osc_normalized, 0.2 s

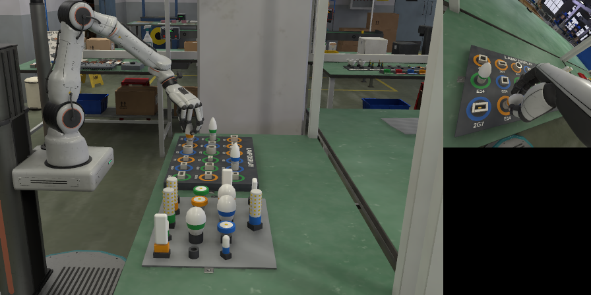R 490 262 98, 1 1 -100, 85 -53 0, 27, tips 22 42 176, 34 90 178, 8 90 178, -14 61 79, -31 59 72. Base. Camera 678 -1632 662, -3 95 -32, 100 3 1

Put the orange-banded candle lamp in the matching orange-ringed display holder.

[0.002, 0.000, 0.000, -0.003, 0.003, -0.619, 0.83, 0.000, 0.000, 0.000, 0.000, 0.000, 0.000, 0.000, 0.000, 0.000, 0.000, 0.000, 0.000, 0.000, 0.000, 0.000, 0.000, 0.000, 0.000]
